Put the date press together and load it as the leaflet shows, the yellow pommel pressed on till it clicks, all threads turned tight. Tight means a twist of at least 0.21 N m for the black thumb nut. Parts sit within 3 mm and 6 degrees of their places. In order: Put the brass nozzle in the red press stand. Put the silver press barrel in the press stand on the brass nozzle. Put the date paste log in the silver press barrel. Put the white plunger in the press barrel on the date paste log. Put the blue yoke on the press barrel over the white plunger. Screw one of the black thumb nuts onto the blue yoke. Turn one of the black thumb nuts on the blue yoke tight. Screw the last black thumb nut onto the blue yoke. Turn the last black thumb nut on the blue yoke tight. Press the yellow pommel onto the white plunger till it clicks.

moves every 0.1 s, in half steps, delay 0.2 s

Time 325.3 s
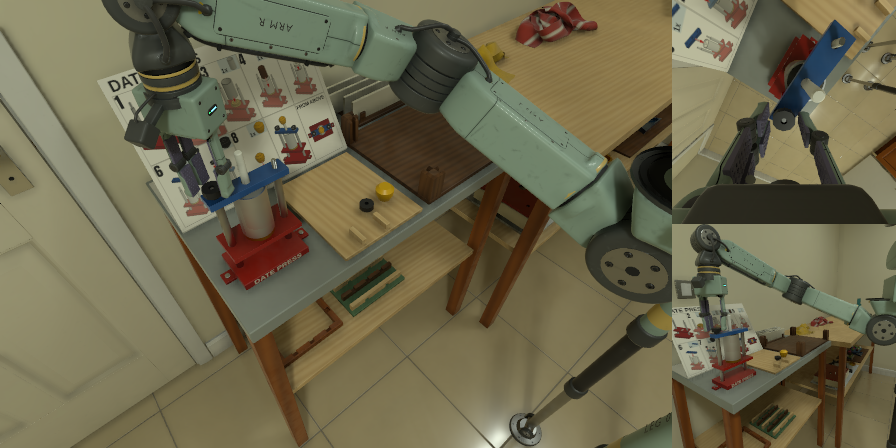C547 R452592355500600500599500486037e531567381

R500500500500388500500
R500500500500390500500
R500502500500390500500
R500500500500388500500
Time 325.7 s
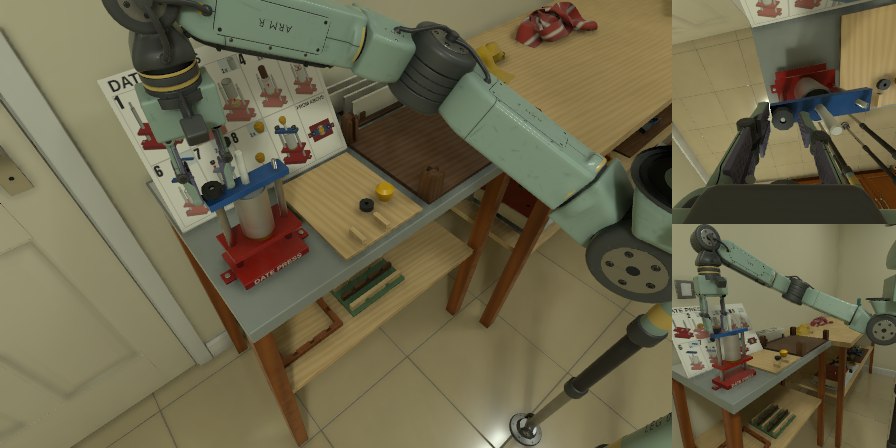C547 R452592355500600500578500562037e530568381

R500498500500388500500
R500500500500396500500
R500502500500434500500
R500500500500474500500
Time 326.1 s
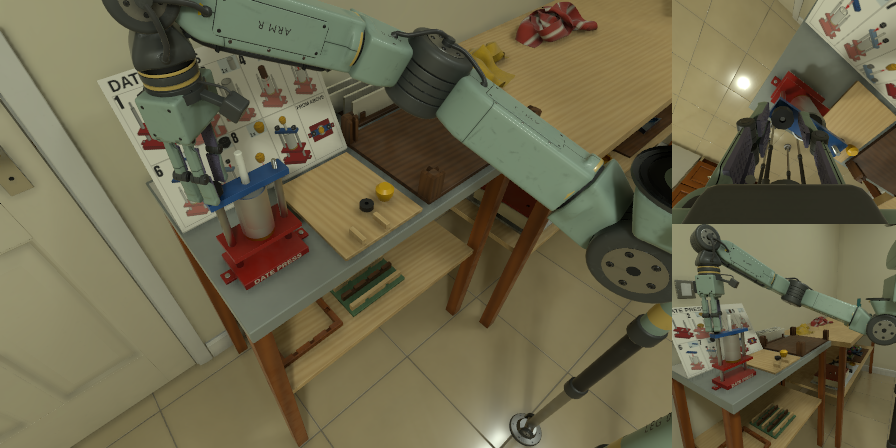C547 R452592355500600500511500599037e530569381

hold
hold
R500500500500502500463
R500500500500510500500
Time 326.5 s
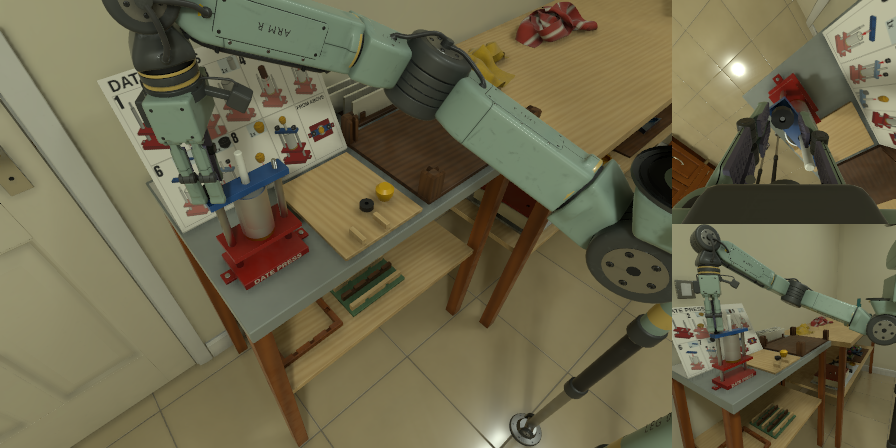C547 R452592355500600500499500600037e529570381

R500500500500548500500
R500500500502586499500
R501500502500608500500
R501500502501610502500
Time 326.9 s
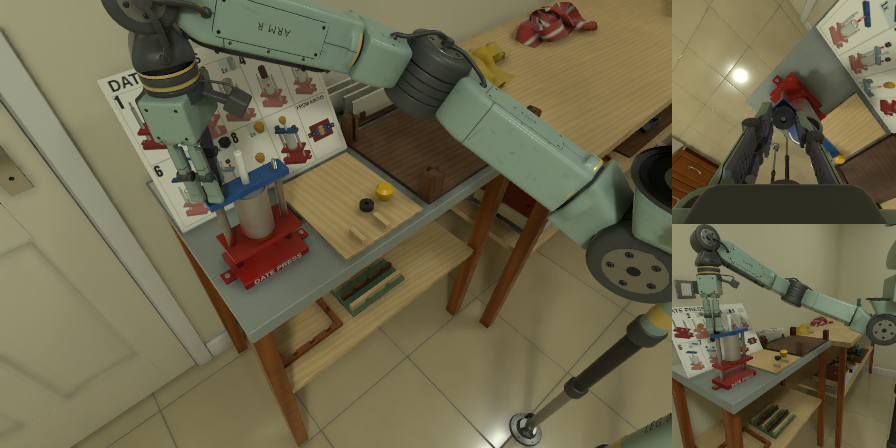C547 R452592355500600500531500595028e530569381

R501500502500612500500
R499500503500610500500
R499500503500610500500
R499500503502610499500
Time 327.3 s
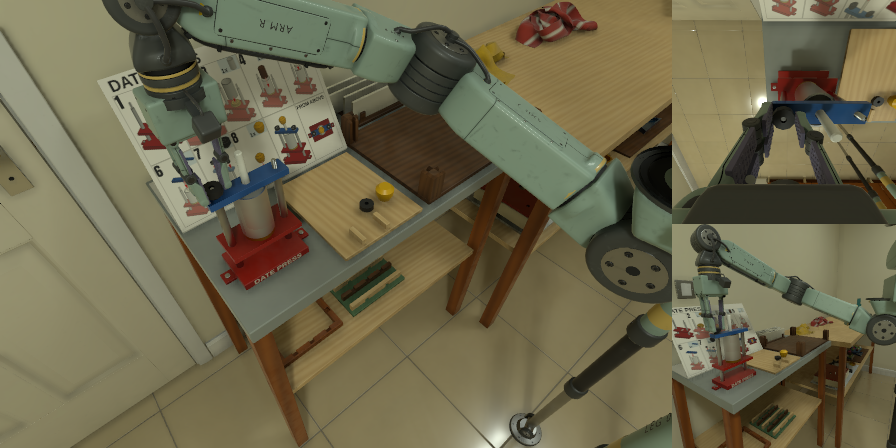C547 R452592355500600500590500544028e531567381

R499500503502610499500
R500500504500612500500
R500500504500610500500
R500500504502610499500
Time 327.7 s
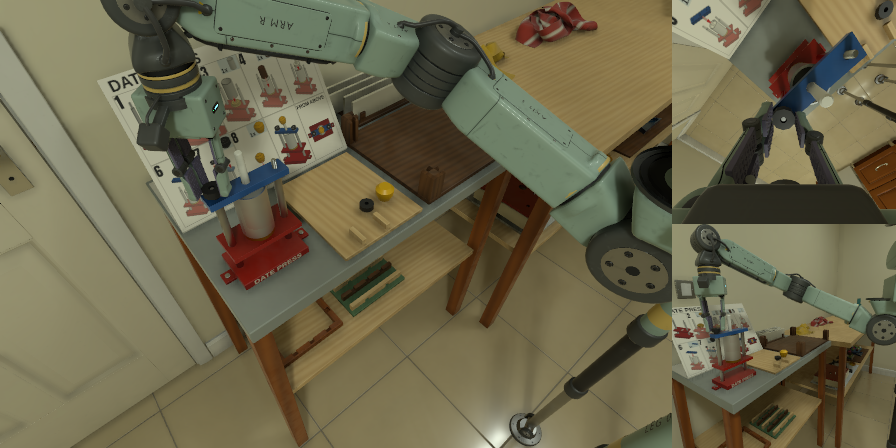C547 R452592355500600500594500466028e532564381

R500500504502612499500
R500500504500610500500
R502500504500610500500
R502500504500612500500
